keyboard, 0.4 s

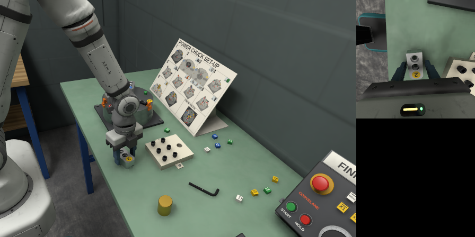R -110 592 580, 0 100 0, 69 0 72, 51. Base. Camera 1474, 7 58 81, 99 -12 0

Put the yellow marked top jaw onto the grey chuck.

> f1 x40
